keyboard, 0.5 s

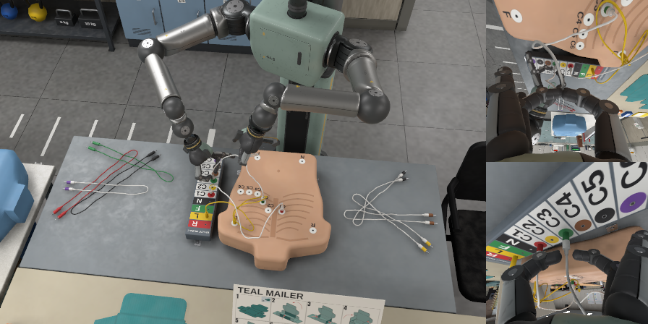R -138 1496 1038, 42 86 -30, 59 -1 80, 15, tips 0 -17 129, 23 99 132, 0 16 131, -23 102 129. L -35 1323 990, -34 94 1, -5 0 -100, 0, tips 0 1 129, 23 -88 141, 0 -13 130, -23 -77 145. Base. Camera 1571, -2 81 59, 100 2 0

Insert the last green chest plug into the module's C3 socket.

R> a13 r56 w9 z7 thumb 0 -4 0 middle 0 4 0 L> d33 f39 w16 k8 e7
